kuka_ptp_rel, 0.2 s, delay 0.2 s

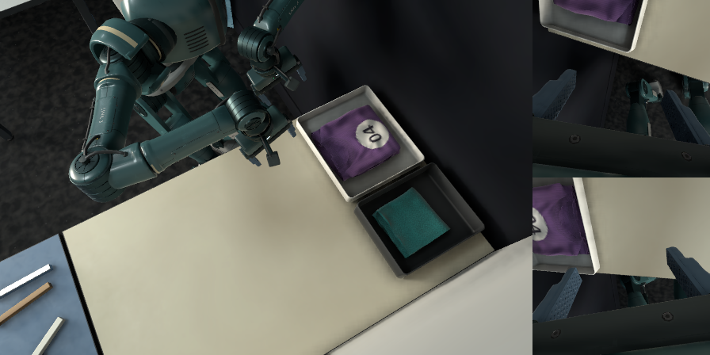R joints 108 59 -94 115 -76 80 80, 430 -199 984, 15 24 -96, -39 -88 -28, 99. L joints 115 -2 -97 95 105 -99 61, 370 -38 984, 18 29 -94, -50 -79 -35, 99. Torso joints 316. Base. Camera 651 -577 1807, -22 33 -92, 86 50 -2

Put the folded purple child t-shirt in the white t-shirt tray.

END
